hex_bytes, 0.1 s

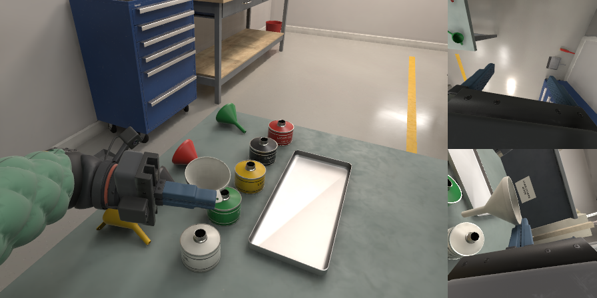R -19 308 335, 99 11 -7, 10 -97 -20, 0. L -368 1 1024, 0 100 0, -83 0 56, 110. Camera 460, 1 55 83, 100 -1 0

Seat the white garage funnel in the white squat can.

79B8337E979F846743FFF8017FD800800800801000
